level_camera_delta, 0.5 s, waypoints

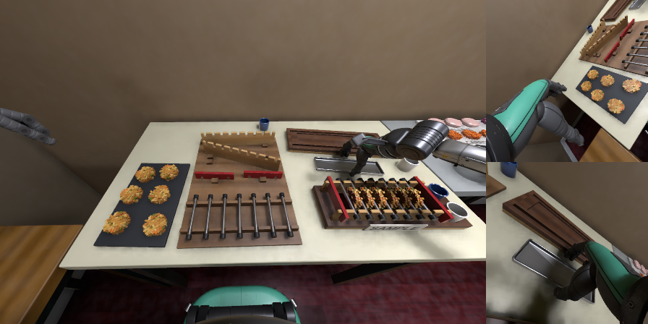R 356 401 362, 1 100 3, 11 -3 99, 70, tips 15 5 124, 24 89 126, 6 91 126, -10 40 66, -21 39 59. L -403 203 191, 1 100 0, -41 0 -91, 96, tips 15 12 123, 21 -106 124, 4 -106 125, -13 -107 122, -28 -104 102. Base. Camera 423, 0 74 67, 100 0 0

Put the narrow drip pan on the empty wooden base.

R499507491498500501499t500501500i500500500m500498499l499500500 L500500501 B500500500
